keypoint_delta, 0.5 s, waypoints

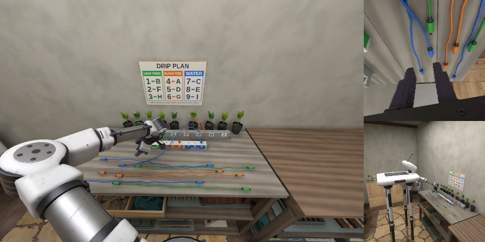R -241 514 453, -60 80 6, 7 13 -99, 27. Base. Head 0 34. Camera 1435, 0 56 83, 100 0 0

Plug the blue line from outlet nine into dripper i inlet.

R423591509475484476474472475 B500500500 E501500
